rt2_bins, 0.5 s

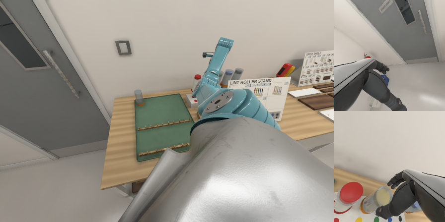R 210 -846 252, 1 0 -100, 30 -96 0, 67, tips 15 6 125, 21 88 126, 4 88 126. L 458 334 529, 0 0 -100, -100 0 0, 96, tips 15 12 123, 21 -106 124, 4 -106 125. Base. Head -58 46. Camera 78 -69 619, 37 -59 -72, -85 -53 0

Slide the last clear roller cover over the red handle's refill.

0 190 176 139 129 128 151 83 128 129 128 128 128 128 128 128 128 128 128 128 128 128 128 0 128 128 128 128 128 128 128 128 128 128 128 128 128 128
